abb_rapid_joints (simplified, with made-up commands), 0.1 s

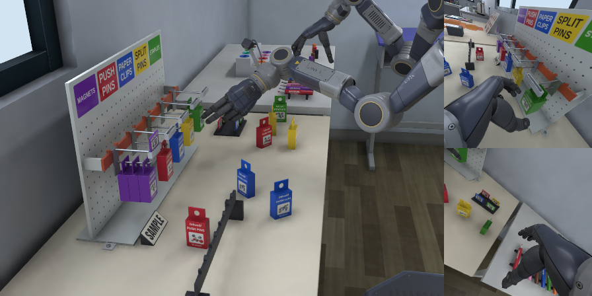R joints 66 46 -50 114 42 -98 10, 462 -324 982, 0 0 -100, 100 0 0, 96, tips 15 -12 123, 21 106 124, 4 106 125, -13 107 122, -28 104 102. L joints -21 47 -13 54 -47 -79 134, 705 80 927, 77 -7 -63, -10 -99 -1, 59, tips 15 -9 125, 24 -83 126, 7 -83 125, -10 -41 65, -22 -40 58. Torso joints 569. Base. Camera 385 1330 1388, 21 -89 -40, -98 -22 -3
T_ROB_R: MoveAbsJ [65.6,45.8,-49.9,113.7,41.8,-98.5,10.4], v10, fine, tool0;
T_ROB_R: g_MoveTo 96.0;
T_ROB_R: Set_thumb [14.9,-12.1,123.1];
T_ROB_R: Set_index [21.1,105.6,124.2];
T_ROB_R: Set_middle [3.9,106.3,125.3];
T_ROB_R: Set_ring [-12.5,106.7,121.6];
T_ROB_R: Set_little [-28.2,104.4,102.2];
T_ROB_L: MoveAbsJ [-21.0,47.3,-12.7,54.3,-46.6,-78.6,134.0], v10, fine, tool0;
T_ROB_L: g_MoveTo 59.0;
T_ROB_L: Set_thumb [14.8,-9.3,124.7];
T_ROB_L: Set_index [23.7,-83.3,125.5];
T_ROB_L: Set_middle [6.6,-83.4,125.3];
T_ROB_L: Set_ring [-9.9,-40.8,64.6];
T_ROB_L: Set_little [-21.7,-40.1,58.3];
Set_torso [569.3];
Set_base [0.0,0.0,0.0];

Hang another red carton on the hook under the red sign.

T_ROB_R: MoveAbsJ [65.7,45.7,-50.0,113.7,41.7,-98.3,10.3], v10, fine, tool0;
T_ROB_R: Set_thumb [14.9,-12.0,123.1];
T_ROB_L: MoveAbsJ [-19.6,37.8,-15.5,72.2,-42.6,-80.3,123.3], v800, fine, tool0;
T_ROB_L: g_MoveTo 59.1;
T_ROB_L: Set_thumb [14.9,-9.4,124.7];
T_ROB_L: Set_index [23.7,-83.5,125.5];
T_ROB_L: Set_middle [6.6,-83.5,125.3];
T_ROB_L: Set_ring [-10.0,-40.8,65.3];
T_ROB_L: Set_little [-21.7,-40.1,58.6];
Set_base [-0.1,0.0,0.0];
